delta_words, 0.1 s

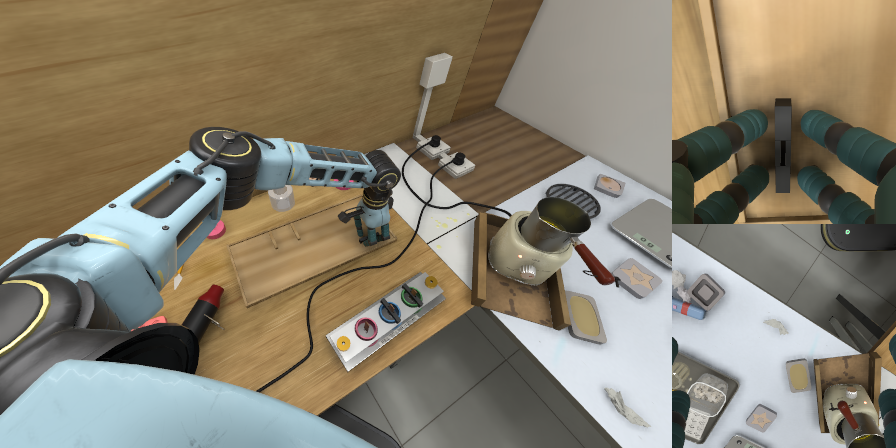R 464 157 -58, 0 100 0, -90 0 44, 112, tips 19 -66 131, 19 66 131, -19 66 131, -19 -66 131. L 89 601 439, 0 100 0, -40 0 92, 17, tips 19 17 131, 19 -17 131, -19 -17 131, -19 16 131. Base. Head 26 51. Camera 627, 0 78 62, 100 0 0

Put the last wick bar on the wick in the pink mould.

R right 0 L right 0 close 10t500495500i500505500m500505500r500495500 B500500500
